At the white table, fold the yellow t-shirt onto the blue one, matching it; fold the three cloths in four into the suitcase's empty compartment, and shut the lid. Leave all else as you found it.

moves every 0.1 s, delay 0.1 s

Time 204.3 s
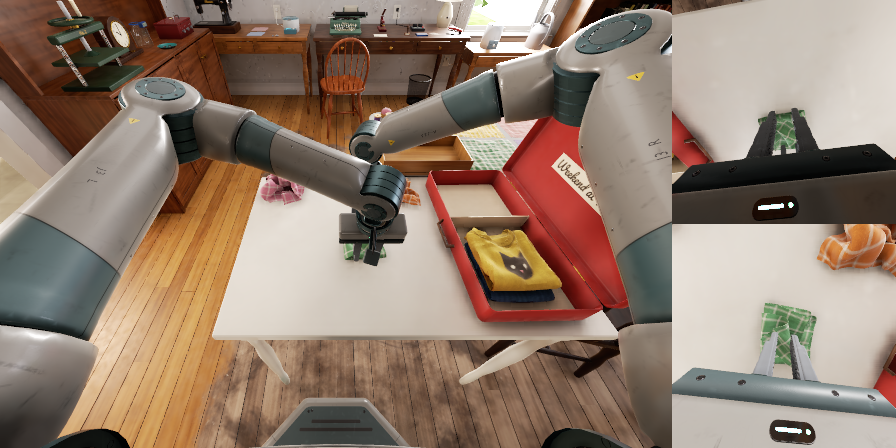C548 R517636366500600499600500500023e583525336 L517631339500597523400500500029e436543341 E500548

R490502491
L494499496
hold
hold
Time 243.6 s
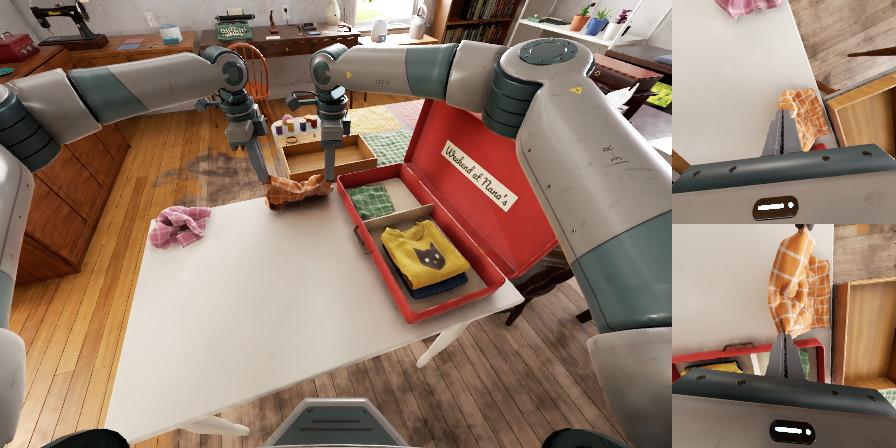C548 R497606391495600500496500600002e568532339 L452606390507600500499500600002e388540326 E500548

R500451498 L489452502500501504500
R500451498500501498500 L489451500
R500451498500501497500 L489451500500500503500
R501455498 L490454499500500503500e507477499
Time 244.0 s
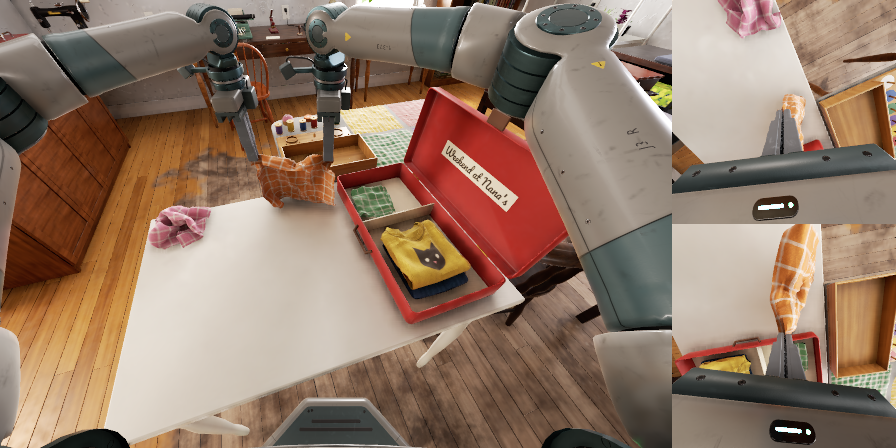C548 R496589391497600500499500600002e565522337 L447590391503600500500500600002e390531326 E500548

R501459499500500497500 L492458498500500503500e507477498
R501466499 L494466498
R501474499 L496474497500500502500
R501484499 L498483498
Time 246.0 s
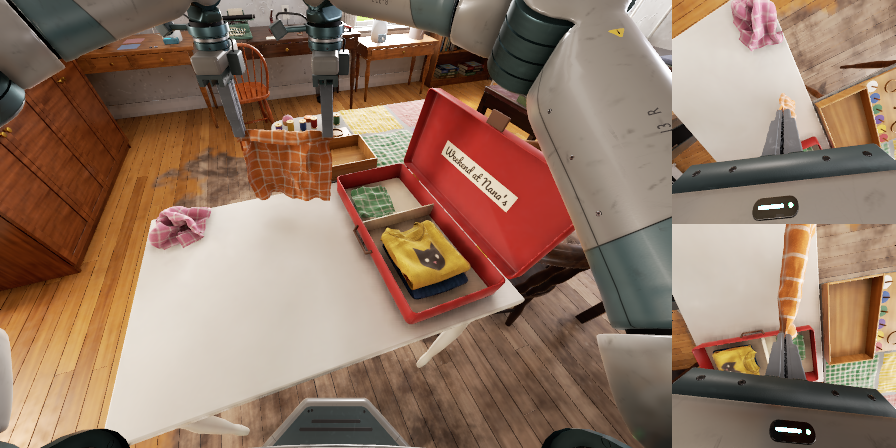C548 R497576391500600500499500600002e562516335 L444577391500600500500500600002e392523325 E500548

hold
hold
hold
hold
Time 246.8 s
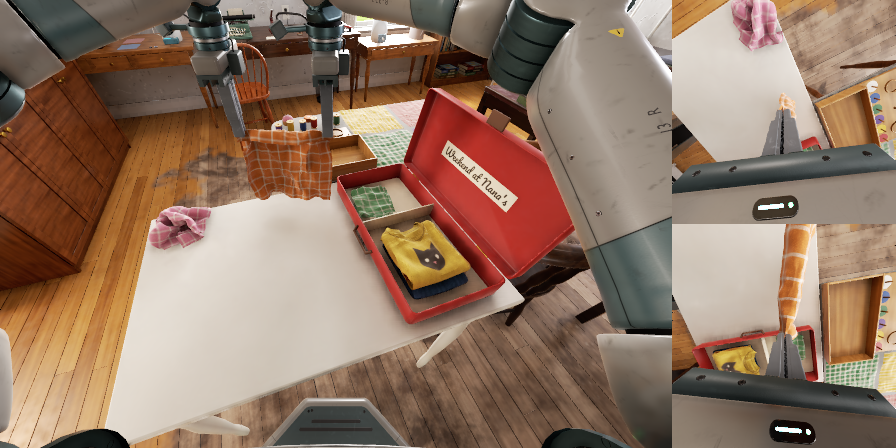C548 R497576391500600500499500600002e562516335 L444577391500600500500500600002e392523325 E500548

hold
hold
hold
hold
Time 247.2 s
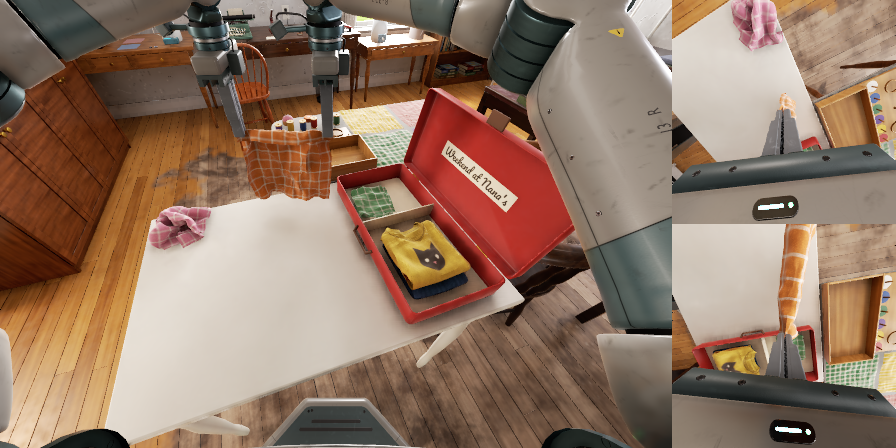C548 R497576391500600500499500600002e562516335 L444577391500600500500500600002e392523325 E500548

hold
hold
hold
hold
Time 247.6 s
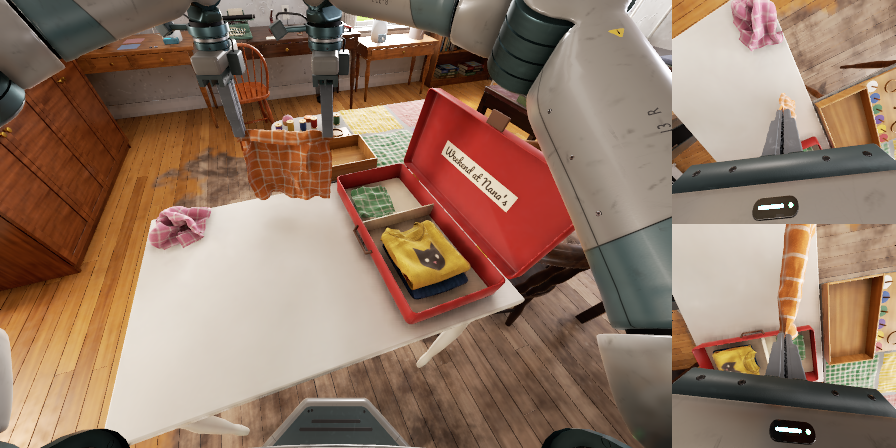C548 R497576391500600500499500600002e562516335 L444577391500600500500500600002e392523325 E500548

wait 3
R502504498 L500504498
R503510498 L499510497
R505519496 L497519496
R505526493 L496525493
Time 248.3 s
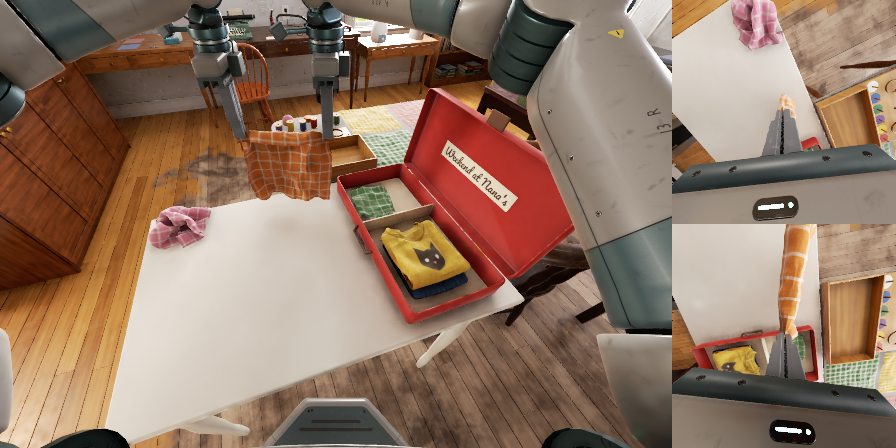C548 R497578391500600500499500600002e562516335 L444578390500600500500500600002e391524325 E500548

R504531485 L497531486
R503534477 L499534478
R502534470 L500534471e480515491
R502533467501501500500 L501533467501500500500
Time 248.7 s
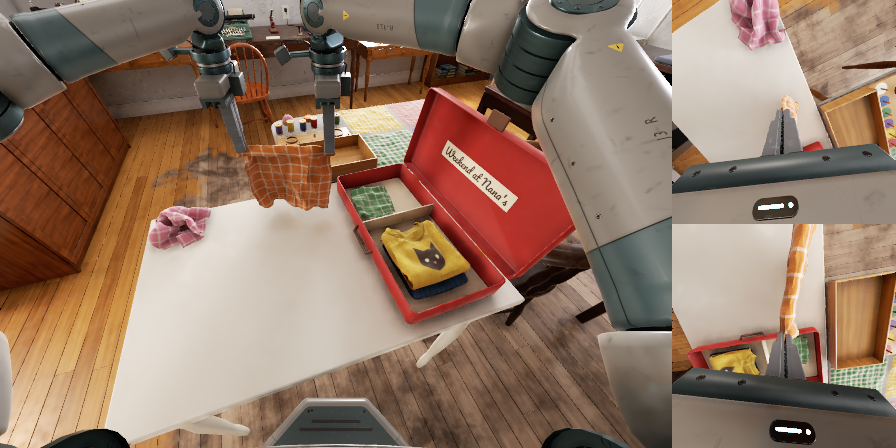C548 R498588386500600500499500600002e569521336 L443588386500600500500500600002e385530323 E500548

R502531465502501500500e518505500 L501531464502500500500
R502529463503500500500e518503499 L501529463503500500500
R501528462503500500500 L501528461503500500500
R501527460503500500500 L500527461503500500500
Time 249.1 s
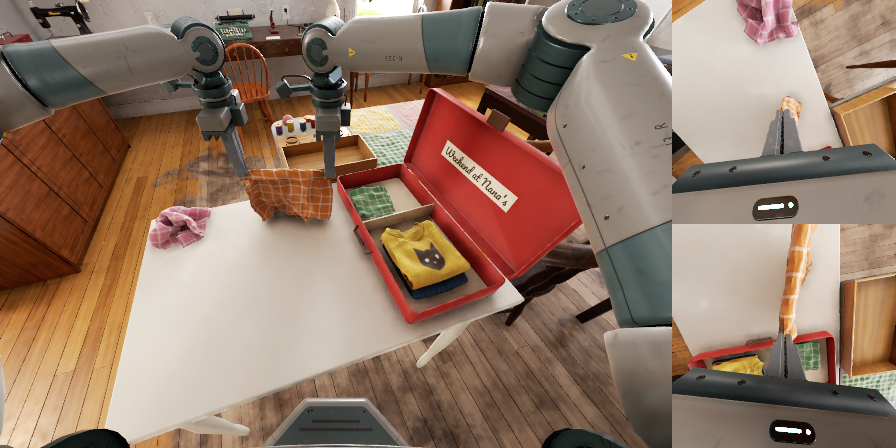C548 R498597377500600502500498600002e573522336 L443597377500600503500497600002e379533319 E500548

R501526460503500500500 L501526460503500500500
R502525459503500500500 L501525460503500500500
R502525459503500500500 L501525459503500500500
R502525459503500500500 L501524459503500500500
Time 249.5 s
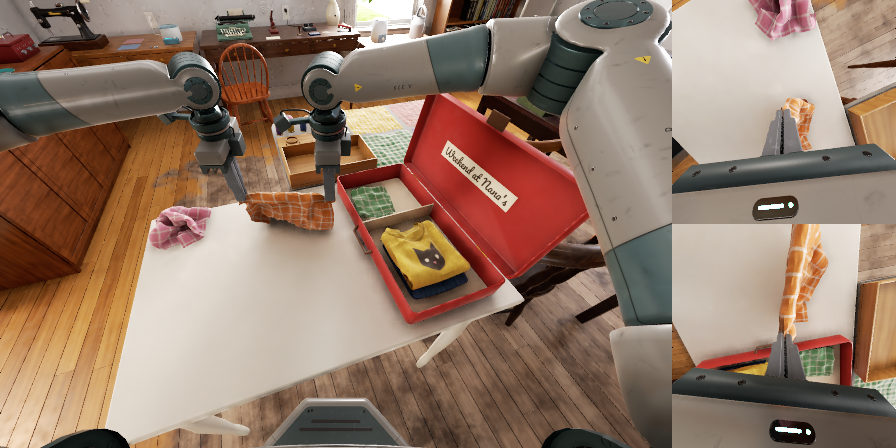C548 R498607364500600507500493600002e578523336 L443607364500600507500493600002e371538313 E500548

R501524459503500500500 L501524459504500500500
R501524459503500500500 L501524459
R501524459503500500500 L501524459503500500500e486510488
R502524459504500500500 L501523459503500500500
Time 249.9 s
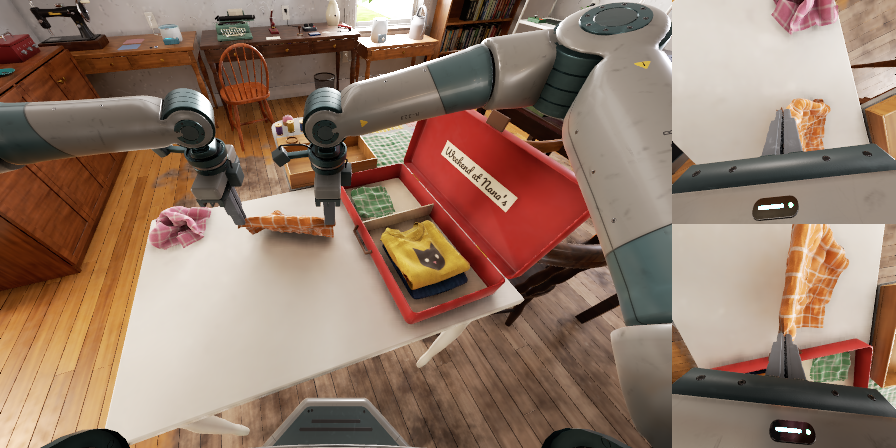C548 R498614353500599510500490599002e579524336 L443614353500599510499490599002e367541310 E500548

R502523459e492504502 L501523459503501500500
R502522459503500500500e491505503 L501522459503501500500
R502520462503500500500 L501520461503500500500
R501518465503500500500 L500517465503500500500
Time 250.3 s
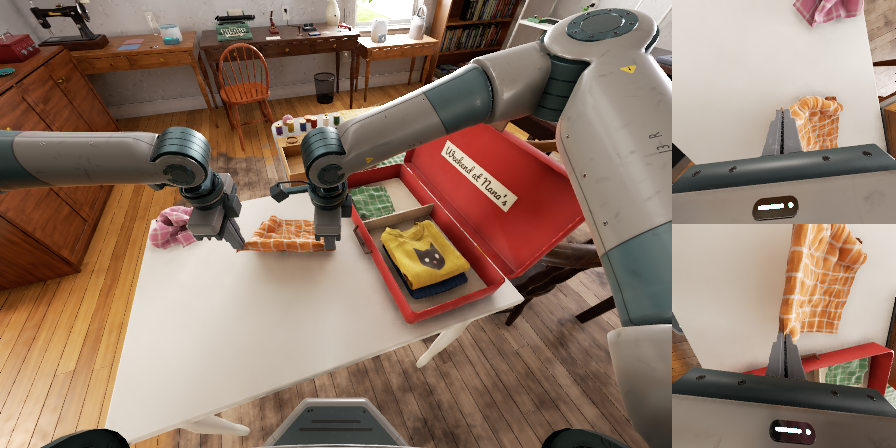C548 R498623339500599514500486599002e576526337 L443623339500599515500485599002e362546306 E500548

R501514471 L500514471
R501510478502500500500 L501510478502500500500
R501506486 L501506486
hold
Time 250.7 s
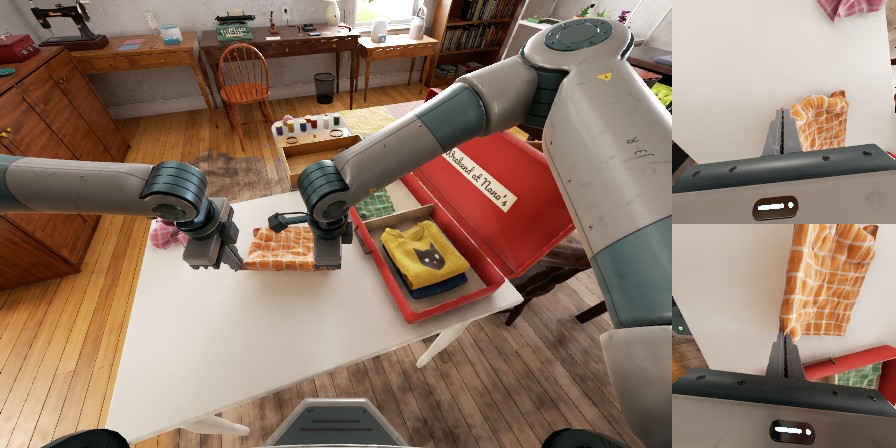C548 R498627331500599517500483599002e574528338 L443627331500599517500483599002e361548305 E500548

hold
hold
hold
hold
R501496502498500500500 L500496502498500500500
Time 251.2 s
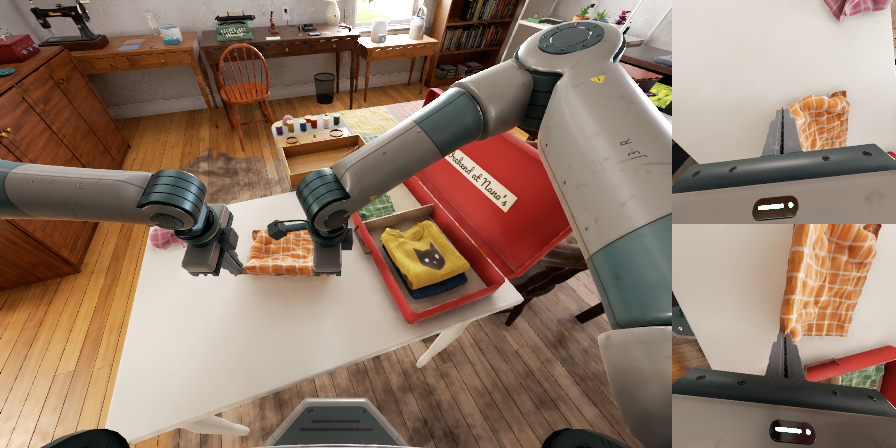C548 R498628329500598517500483598002e573528338 L443628329500598517500483598002e361549305 E500548

R501493505496500500500 L500493506496500500500
R501490511493500500500 L500490511494500500500
R501489516491500500500 L501489516491500501500
R502491522488500500500 L501491521488500501500
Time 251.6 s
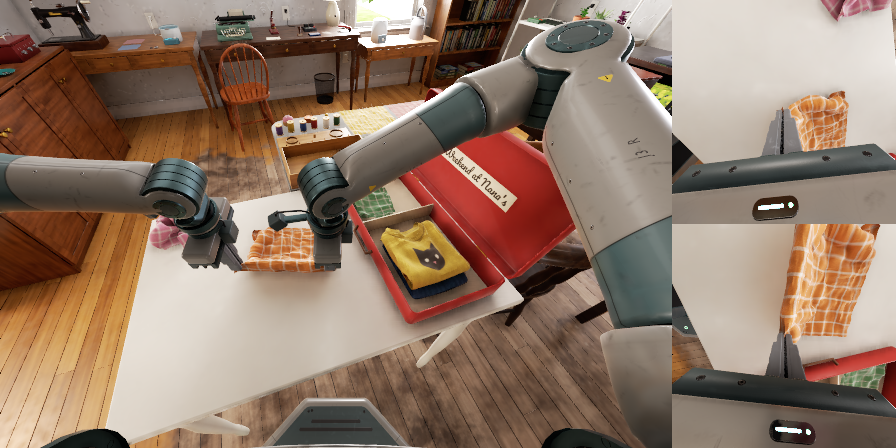C548 R498626331500599513500487599002e575528338 L443626332501599513500487599002e361548305 E500548

R502495526485500500500 L501494526485500501500
R501498529484500500500 L501497529484500500500
R501501530483500500500 L501500530483500500500
R501504529483500500500 L501503529483500499500
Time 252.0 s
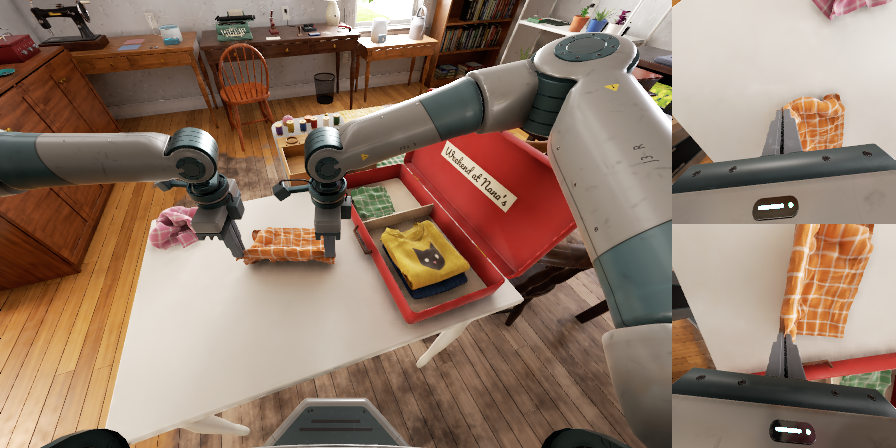C548 R498625341501600494500506600002e578533338 L443625341500600494500506600002e366546311 E500548

R501507528483500501500 L501507528483500500500
R501513526484500500500e495522503 L501512527484500500500e528509524
R501518525484500500500e483531505 L501517525484500500500e529512526
R501521524484500500500 L501520524485500500500
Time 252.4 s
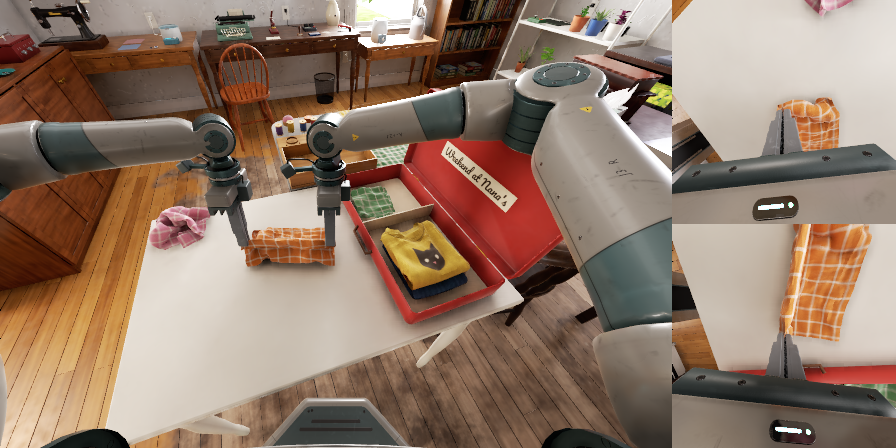C548 R498628349500598478500522598002e577539339 L443628349500597477500523597002e372549316 E500548

R501523523484500500500 L500523523485500500500
R501523522483500500500 L500523522484500500500
R501523521483500500500 L500523521483500501500
R501522518483500500500 L501522518483500501500
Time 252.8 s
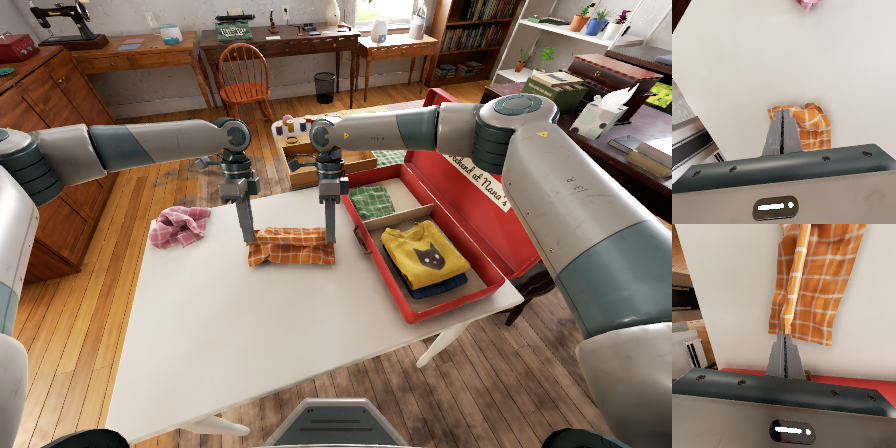C548 R498635356500592460500540592002e570549341 L443635356501592460500540592002e382553323 E500548

R501520515485500500500 L501519516485501501500
R501516511488500500500 L501515512488500500500
R501511507491500500500 L501511508491500500500
R501506503 L501506504
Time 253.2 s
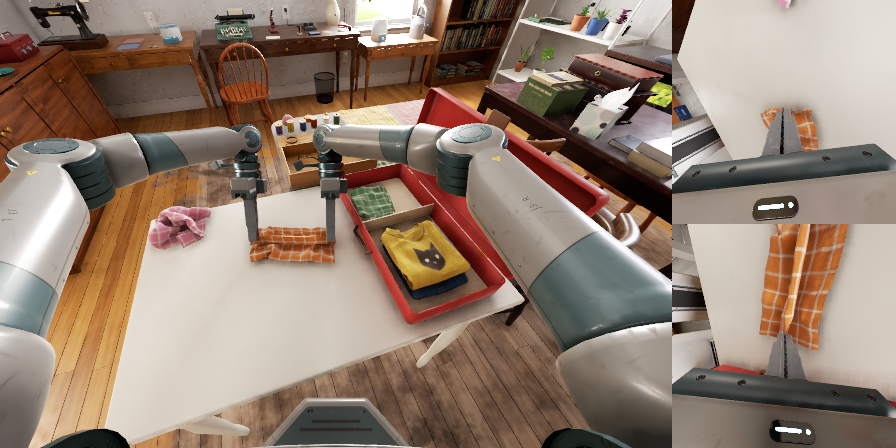C548 R498641361500584445500555584002e558561340 L443641361500584446500554584002e395561330 E500548

hold
hold
hold
L500499499
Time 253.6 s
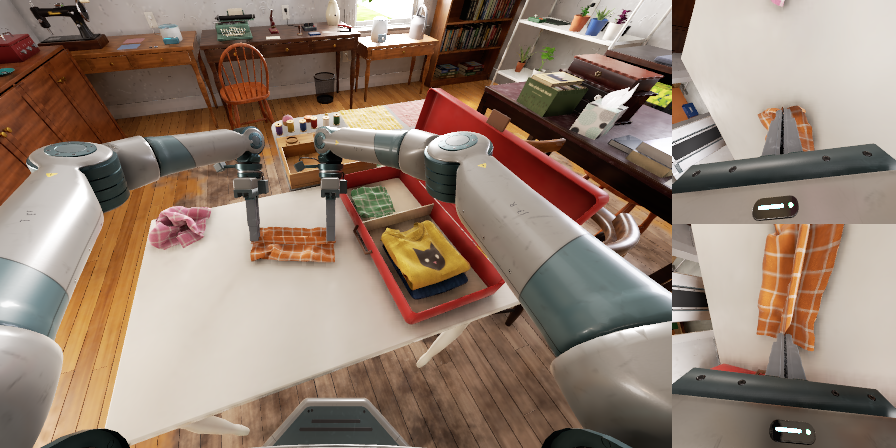C548 R498642362500582443500557582002e554564340 L443642362501582443500557582002e399563332 E500548

hold
R501499499500500500510 L500499499500500500510
R501499498501500500508 L500499498500500500508
R501499497502500500504 L501498497501500500509
R501498497505500500500 L501498497505500500500
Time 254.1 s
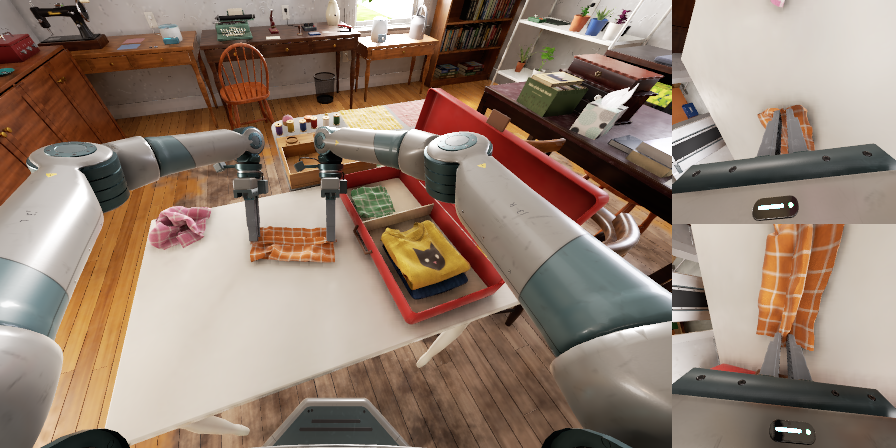C548 R498642362500582443500557582009e554564340 L443642362501582443500557582010e399563331 E500548

R501498498508500500500 L501498498508500500500
R501499498512500500500 L501499498513500500500e481489492
R501500498516500500500 L501500498516500500500
R501500499519500500500 L501500499519500501500
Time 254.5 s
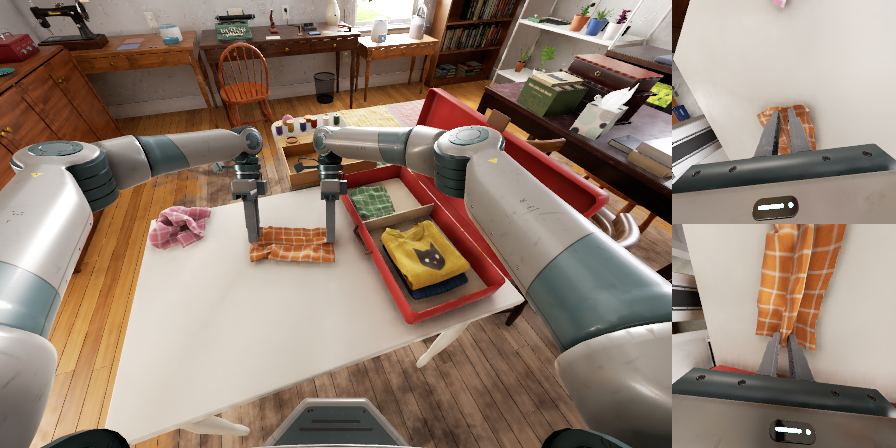C548 R498642362500586449500551586016e559561340 L443642362500586449500551586016e394561330 E500548

R501501499520500500500 L501501499520500500500
R501501499520500500500 L501501500520500500500
R501501500520500501500 L501501500520500500500
R501501503520500501500 L501501504520500500500
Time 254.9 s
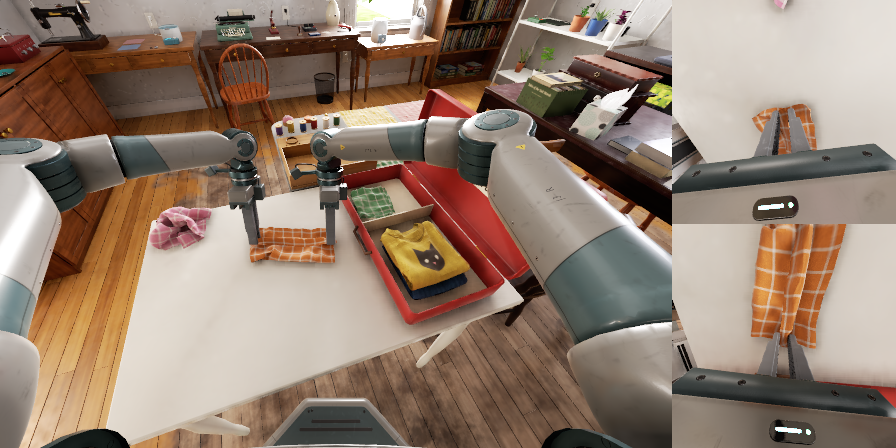C548 R498644362501596471500529596016e569553341 L443644362500596471500529596016e383557324 E500548

R501501507519500501500 L501501508520500500500
R500500514517500501500 L502500514517500499500e488495492
R500500519514500501500e499489500 L501499519514500499500
R501500526510500500500e495494500 L501499525510500500500
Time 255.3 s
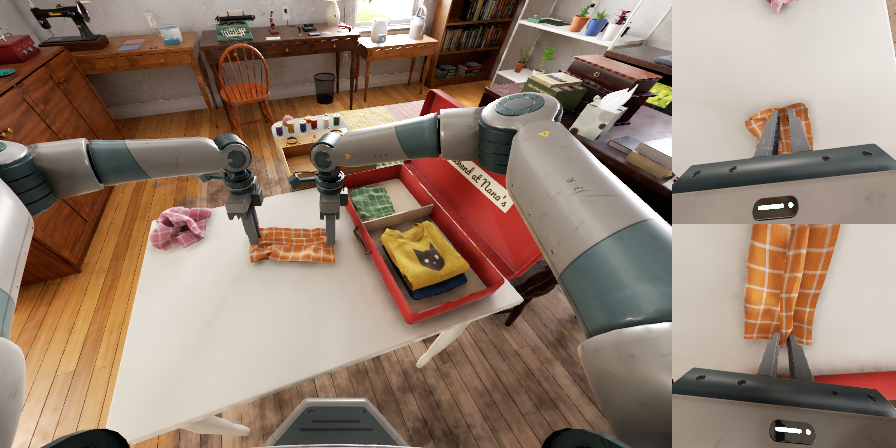C548 R498644364500599489500511599016e572549341 L443644365500599489500511599016e379556321 E500548

R501499529507500500500 L500499529507500500500
R501499526505500500500 L501499527505500500500
R500497521504500500504 L502497521504500500505
R499491514 L503490513
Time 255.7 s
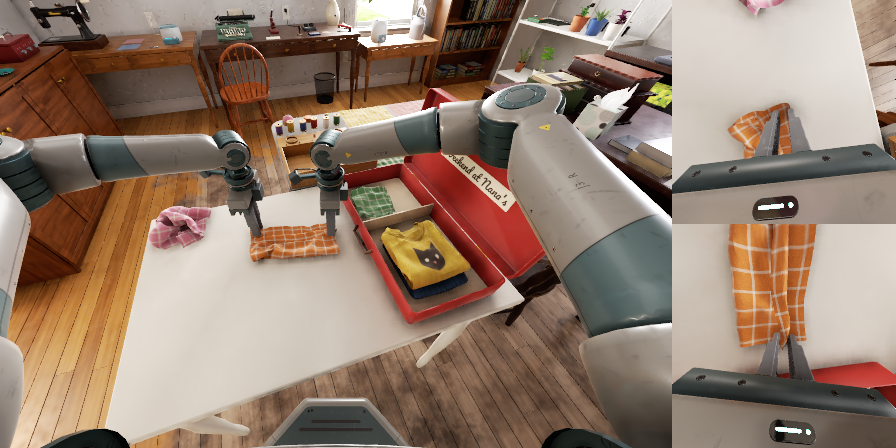C548 R498644373500600498500502600016e570546341 L443644373500600498500502600016e380554322 E500548

R499483508502500500507 L503483507502500500507
R499477504 L503476504
R499474502500500500508 L503474502500500500507
R499476500 L502476500
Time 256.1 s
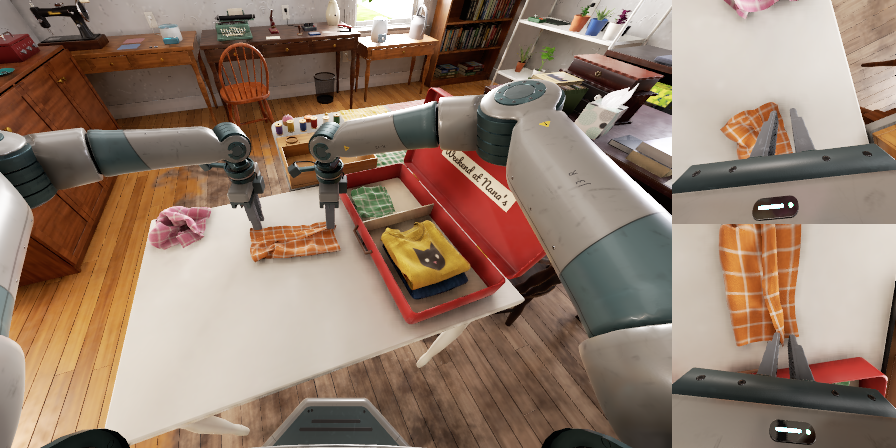C548 R497640377500600500500500600017e570544341 L444640377500600500500500600023e381553322 E500548

R499480499 L502480500
R499486499 L501486499
hold
L501496499
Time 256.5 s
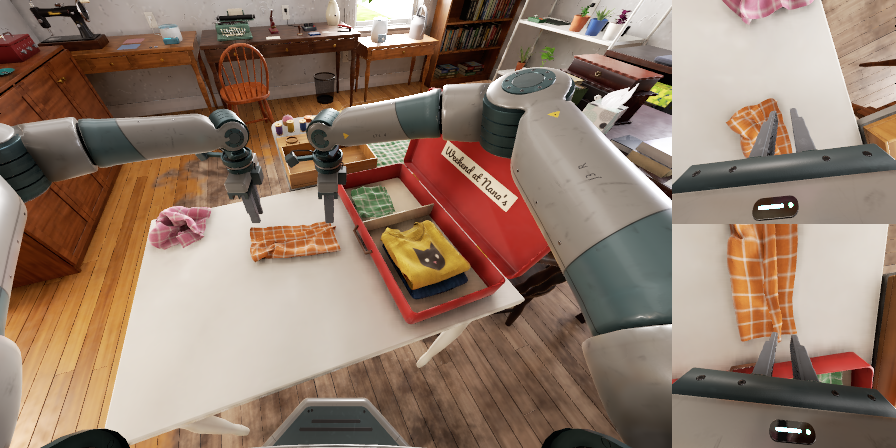C548 R497633377501600500500500600024e570540340 L444633377500600500500500600024e380550322 E500548

hold
R501499499
hold
R501499498 L501499498
R502499495500499501500 L502499494500499500500
R503500491501498501504 L503500488500497500503
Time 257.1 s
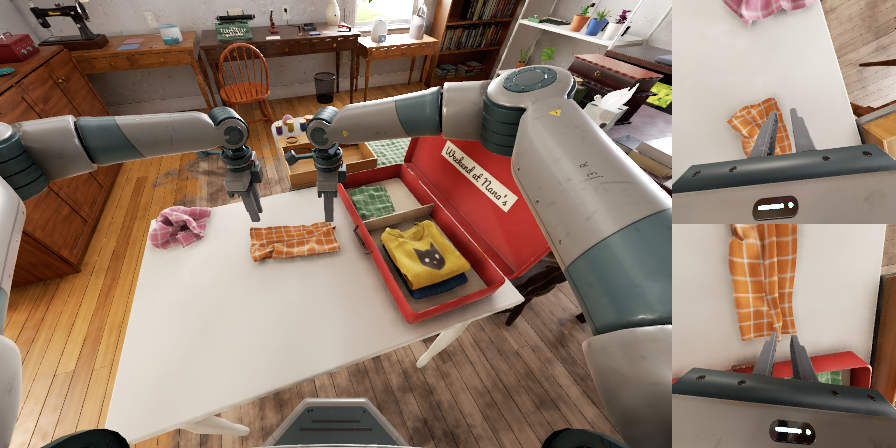C548 R497633377501600500500500600024e570540340 L444633377500600500500500600024e381550322 E500548

R504500484501497500500 L505500479501494500500
R505501478501496500506 L507500471501491501504e493499495
R506501471501494500500 L508501463501488501500e492498494
R507501467501493500503 L509501457501486500503e491499493
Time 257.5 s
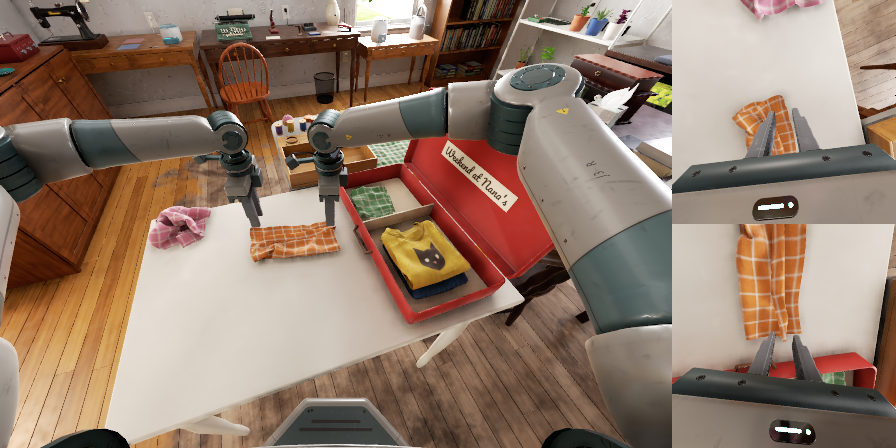C548 R497633373500600501497499600031e572540340 L445633372500600501494499600031e378550321 E500548

R507502465501493500500 L510502453501485500500e488500491
R507501464501493500500 L510502452501485500503e491502493
R507501466500493500500 L509502455500486500500e493503494
R507501470500494500504 L509501459500488500500e495502496
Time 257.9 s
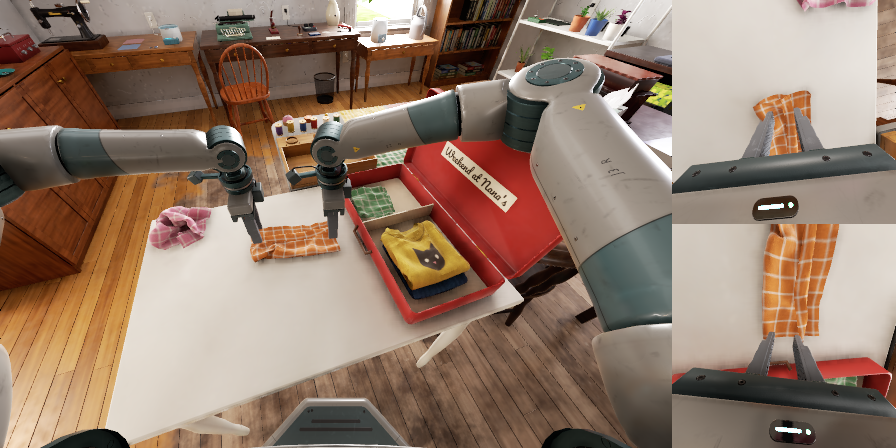C548 R499634363500600502490498599034e576538339 L448634359500600502479498598037e375549318 E500548

R506502475500495500500 L508501467500490500500
R504501481500496500500 L506500475500493500500
R503500487 L504500485
hold
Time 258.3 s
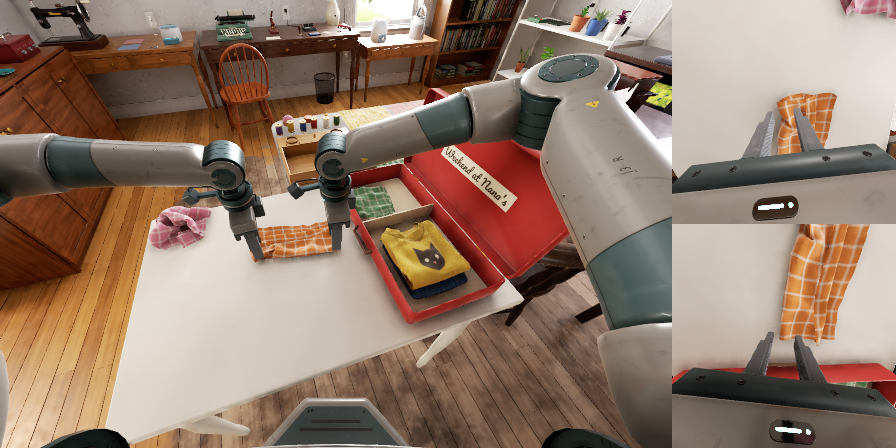C548 R501635355500600503484497599038e579537339 L450635348499600503467497595037e373550317 E500548

L501499496500499500500
hold
hold
hold
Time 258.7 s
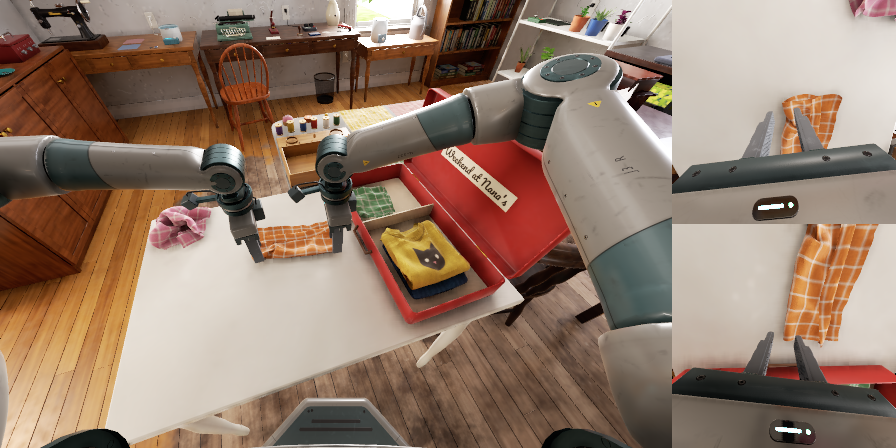C548 R501635353500600502483498598038e580536339 L451635346499600503466497594037e373550316 E500548

R501501499 L501501499
R501504500 L501504499500499500500
R501508500 L501508499500498500500
R501512500500499501500 L500512499500497500500
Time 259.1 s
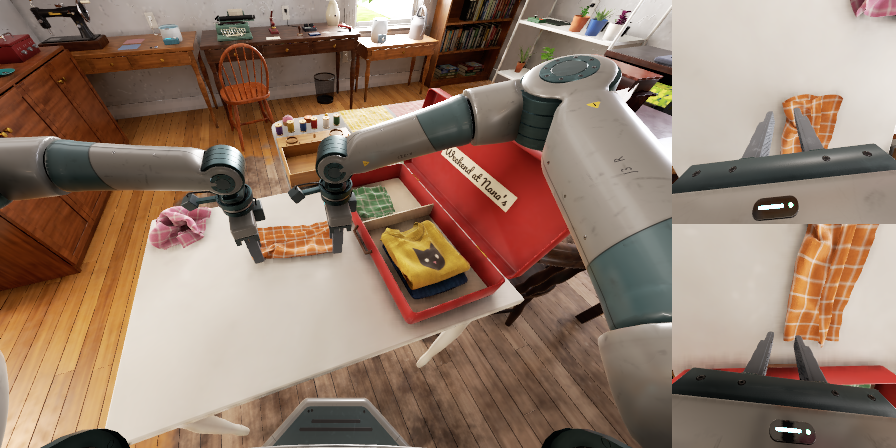C548 R501635353500600502483498598038e579537339 L451636346499600503465497594037e373550317 E500548

R501515499 L500515499500497500500
R502517499 L500517499500497500500
R501517499501499500500 L500517499500497500500
R501516499 L500516499500497500500
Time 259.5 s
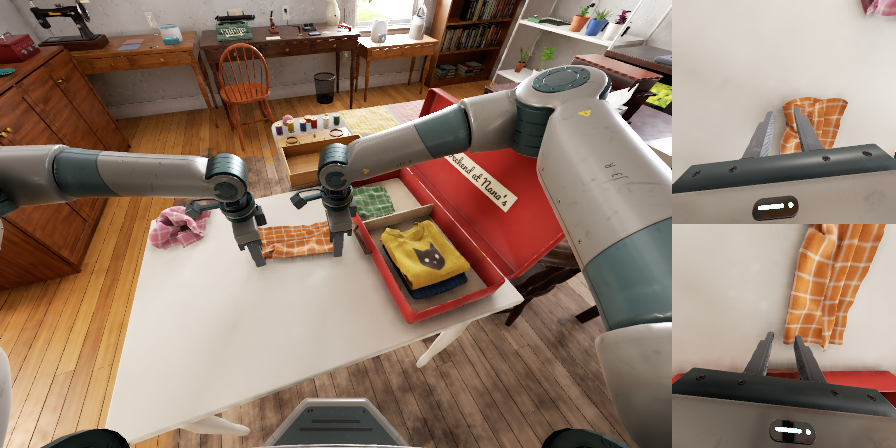C548 R501641354499600502482498598038e579541339 L450641346499600502462498592037e373554317 E500548

R501513499 L500513499500497500500
R501510499500499500500 L500509499
hold
L501502499
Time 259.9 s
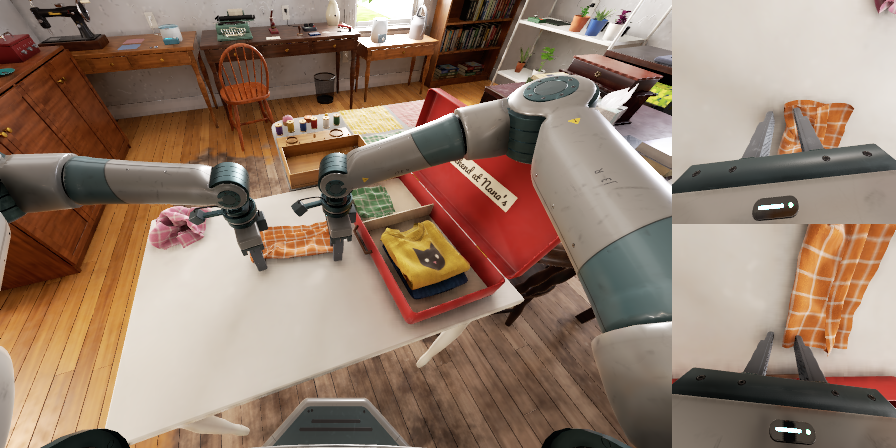C548 R501645353500600503481497598038e579543340 L450645345499600502459498591037e373556317 E500548

hold
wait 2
R501500501 L500500500
R500500502500500500494 L499499502501500501495
R500500504501500500500e498498500 L499499503
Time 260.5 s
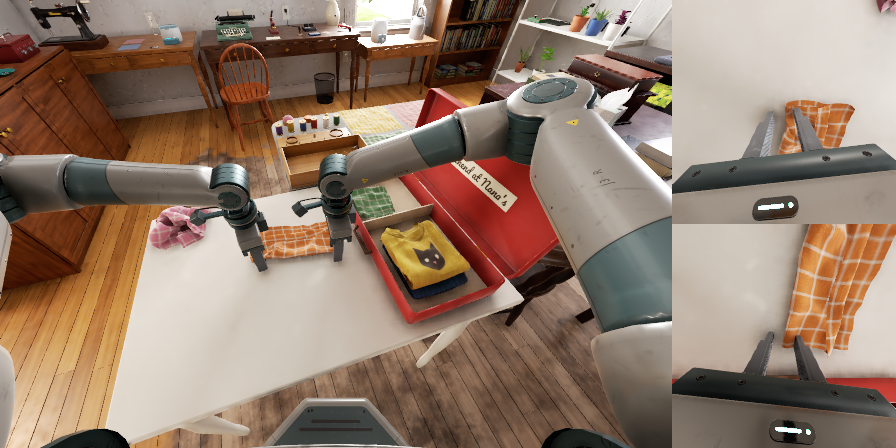C548 R501645354500600503480497598038e579544340 L450645346499600502459498591037e373556317 E500548

R500499504501500500494 L499499504501500501489
R500499504 L499499504
R500499504501500500494 L499499504501500500494
R500499504502500501500 L499499503e502498501
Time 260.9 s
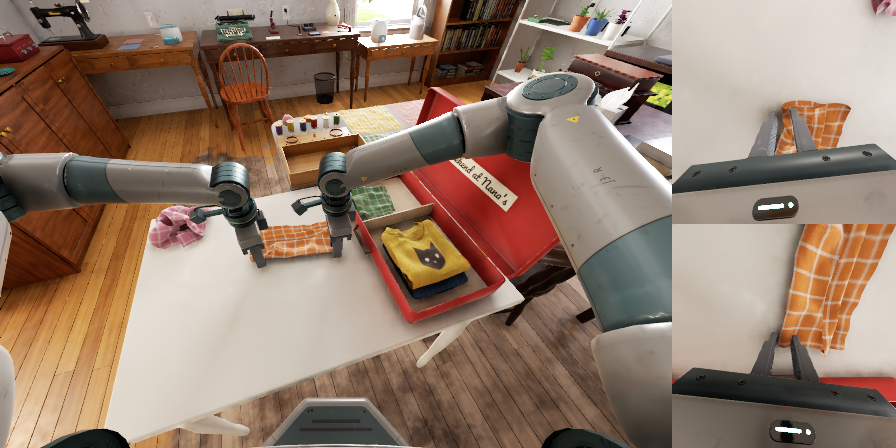C548 R501645355500600503480497598026e578542340 L450645347498600503459496591026e373556317 E500548

R500499504502500501492 L499499503502500501494e501498501
R500500504502500501500 L498499503502500501500e501497501
R500500504502500501496 L499500503503500501495
R500499503502500500500 L499499503
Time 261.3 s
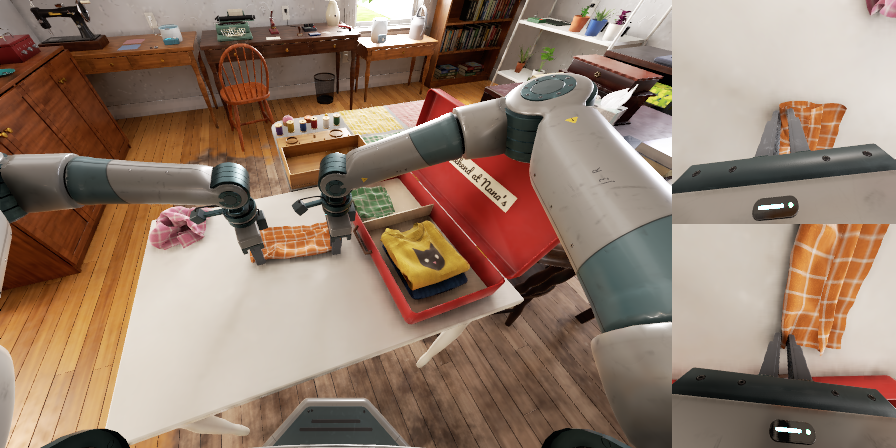C548 R501645357499600505480495598012e578543340 L449645348498600505459495591014e373556317 E500548

R500500503502500500500 L499500503502500501500
R500500502502500500500
hold
R500500500501500500496
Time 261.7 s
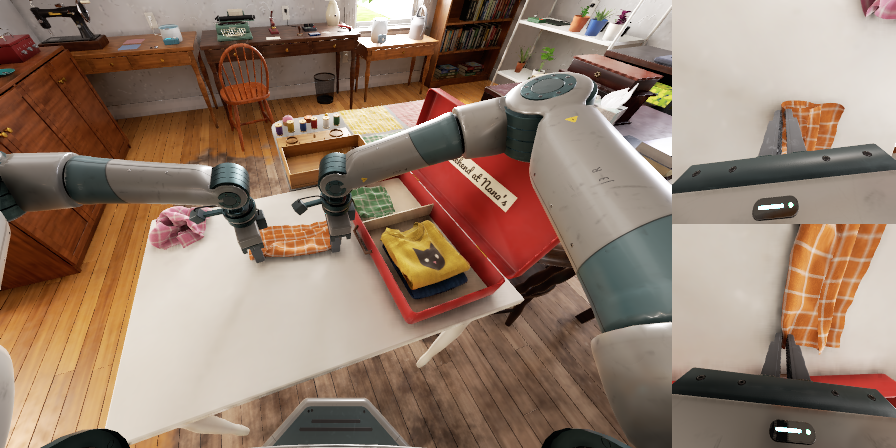C548 R501645358499600507480493598009e578542340 L449645349497600507460493591008e374555317 E500548

R501500499500500500495 L501499499500500500495
hold
hold
R502501499
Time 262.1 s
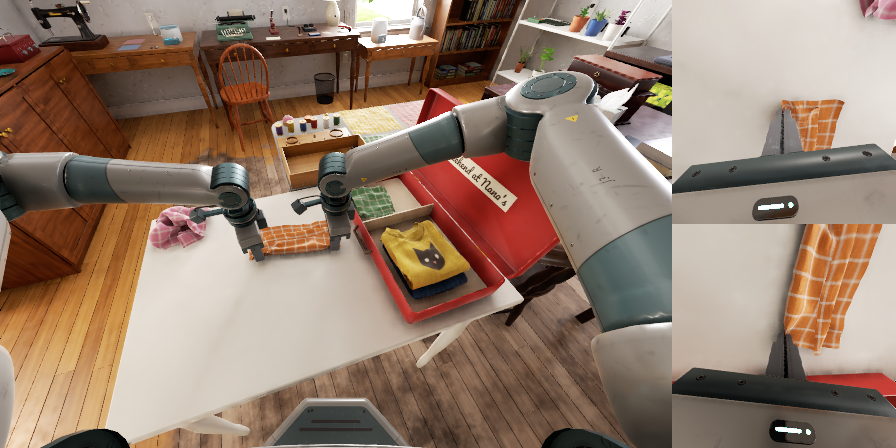C548 R501645358499600508480492598002e578542340 L449645350497600507460492591002e374555317 E500548

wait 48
R501497499500501500500 L500496501500501500500
R501492500499502500500 L499491502500503500500
R501485502498503500500 L498483505499505499500
R501478504498504499500 L498477508498507499500
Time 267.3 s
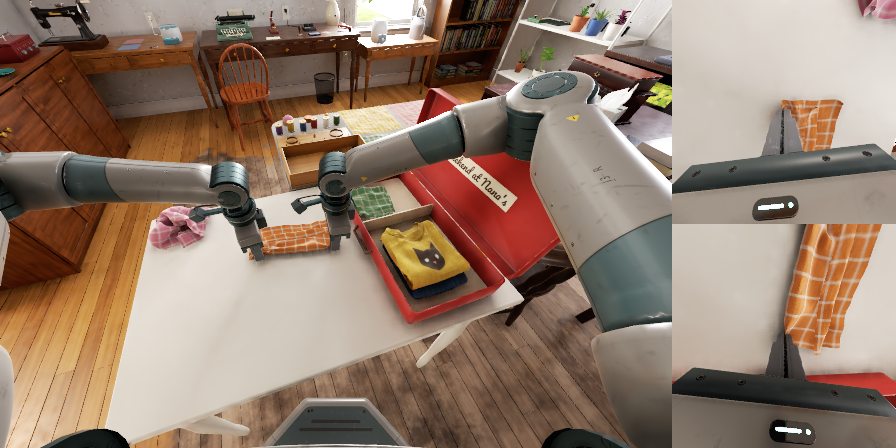C548 R501644358499600507481493598002e578542340 L448644350497600507461493592002e373555317 E500548

R500471505497505499500 L497471511497510499500
R500468506497506499500 L496468514497512499500
R500467508497507500500 L495467517497514499500
R500467509498507500500 L495467520498515499500
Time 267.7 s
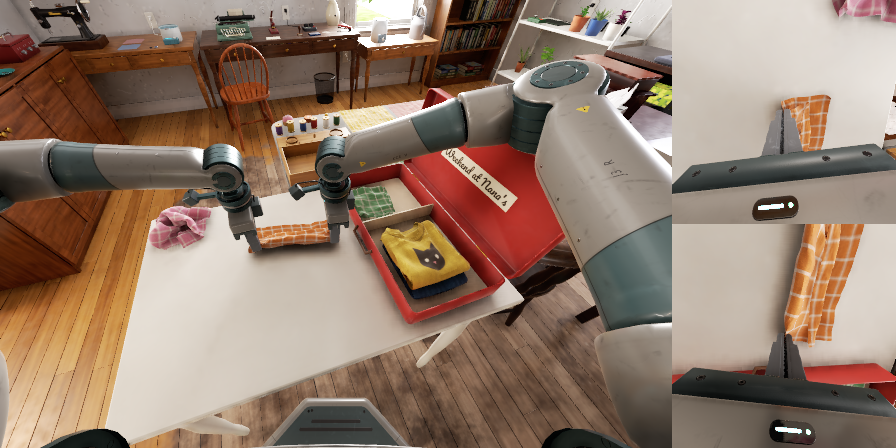C548 R500635360500600504487496599002e578537339 L447635354500600504471496596002e372549316 E500548

R500468510498507500500 L495468522498516500500
R499469511498507500500 L495468524498516501500
R499469512498507500500 L495469525498516501500e510483507
R499470513498507500500 L494469526499515501500
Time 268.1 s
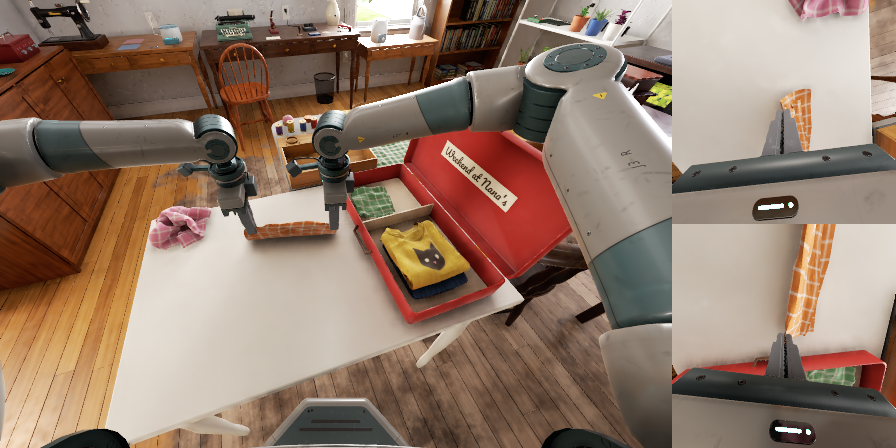C548 R500625363500600502495498600002e578532338 L445626361500600501488499599002e374545317 E500548

R499469516 L494469526499511500500
R499469518 L494469525
R500472520 L495471523
R500475520 L496474521
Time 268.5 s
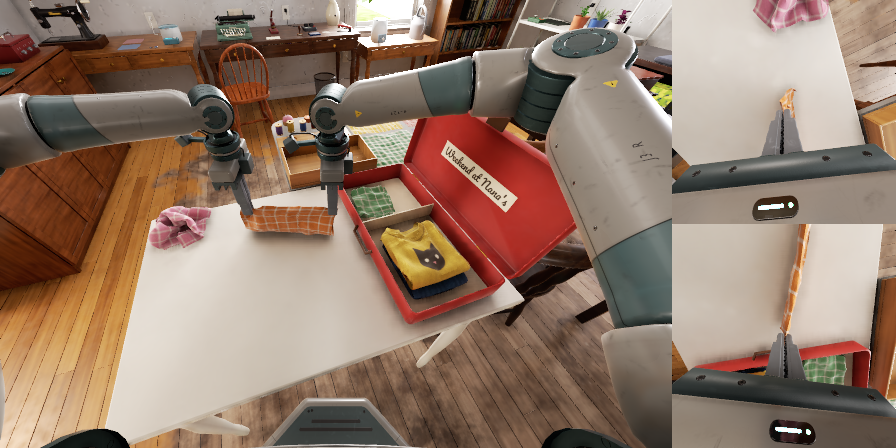C548 R499617368500600500500500600002e577529338 L444617368501600500499500600002e375541318 E500548

R500479518 L497479517
R501484514 L498484512
R502490508 L498490507
hold
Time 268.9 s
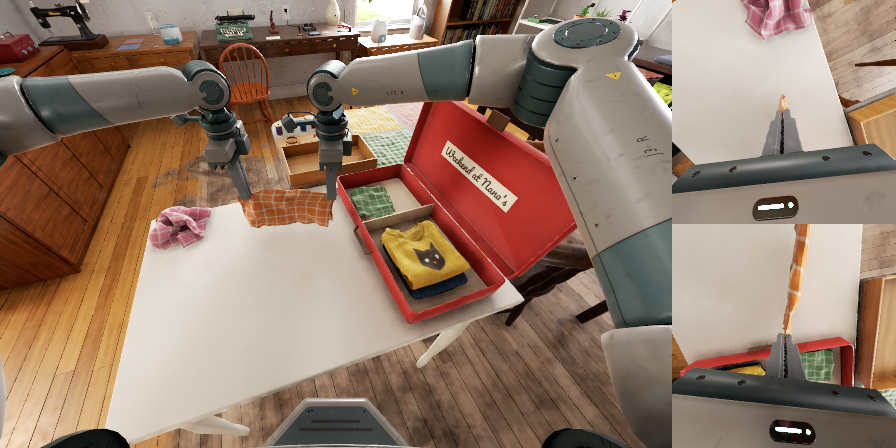C548 R499610374500600500500500600002e574527338 L443610375501600500500500600002e378538319 E500548

hold
R502499500
hold
hold
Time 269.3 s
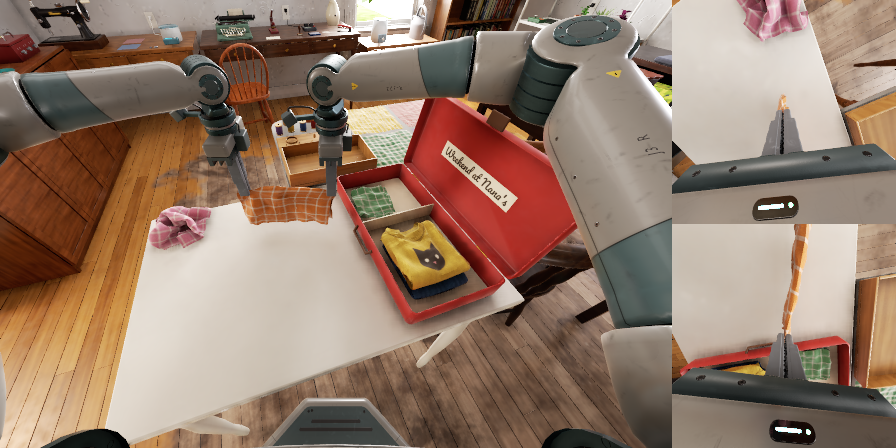C548 R499609375499600500500500600002e574527338 L442609375501600500500500600002e378538319 E500548

hold
hold
hold
hold
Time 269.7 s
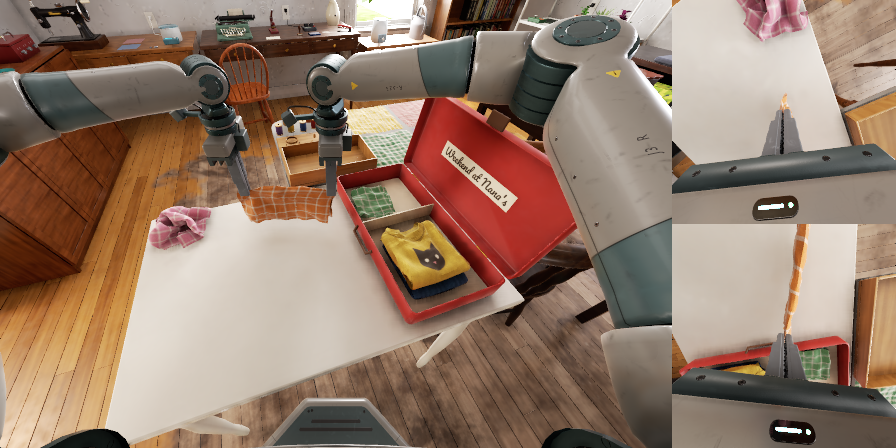C548 R498609375499600500500500600002e574527338 L442609375501600500500500600002e378538319 E500548

hold
hold
hold
hold
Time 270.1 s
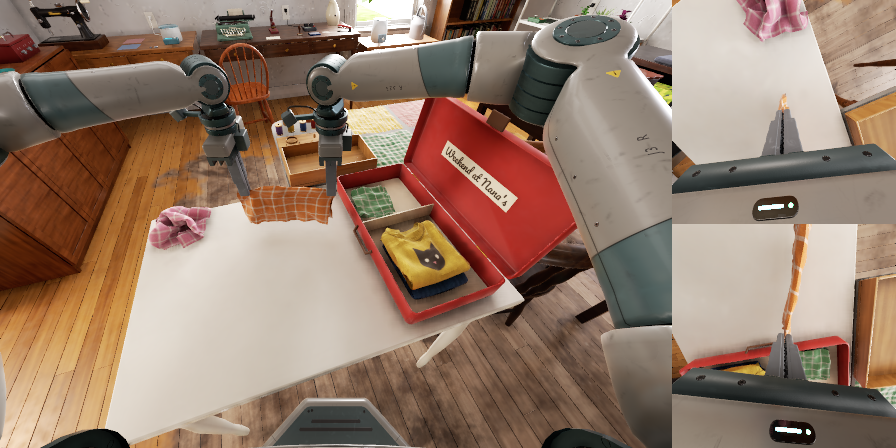C548 R498609375499600500500500600002e574527338 L442609375501600500500500600002e378538319 E500548

hold
hold
hold
hold
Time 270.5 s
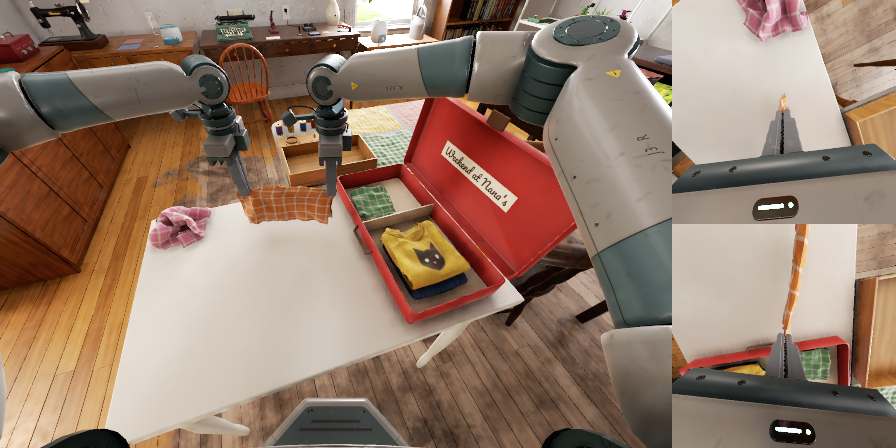C548 R498609375499600500500500600002e574527338 L442609375501600500500500600002e378538319 E500548

hold
hold
hold
hold
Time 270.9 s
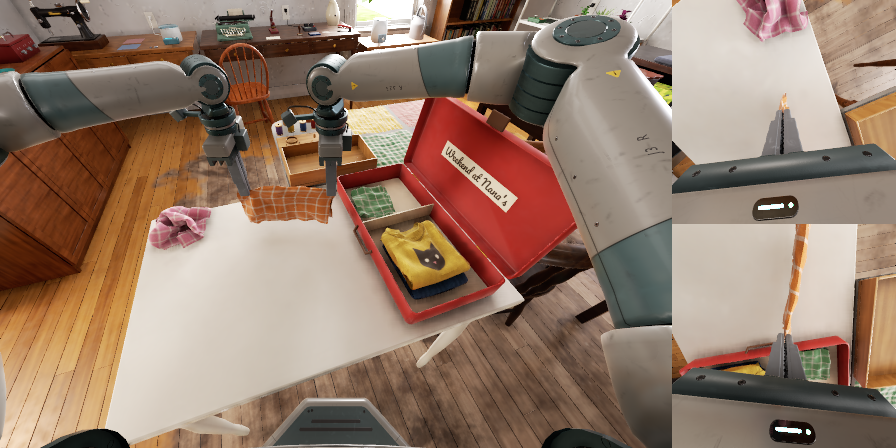C548 R498609375499600500500500600002e574527338 L442609375501600500500500600002e378538319 E500548

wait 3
R502504499 L500504499501500501500
R502509500501500499500 L500508500
R502516500 L500515500502500501500
R502521499502500499500e498509502 L500521499
